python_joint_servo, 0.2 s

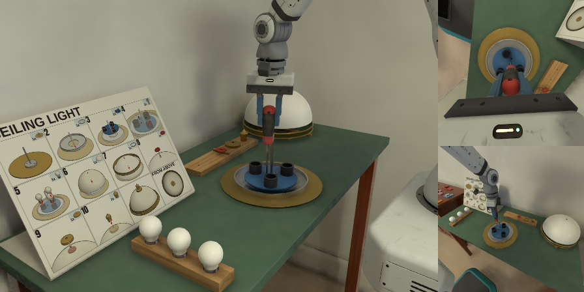R joints 8 23 115 0 42 53, 522 -64 188, 0 0 -100, 88 48 1, 31. Torso joints 516. Base. Camera -10 744 497, 61 -70 -37, -76 -65 -1
arm.servo_j([0.140, 0.397, 2.009, 0.008, 0.732, 0.925])
arm.gripper.move(0.031)
torso.move(0.516)
base.move(0.000, 0.000, 0.000)

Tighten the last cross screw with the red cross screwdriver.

arm.servo_j([0.139, 0.399, 2.016, 0.013, 0.714, 1.392])
arm.gripper.move(0.021)
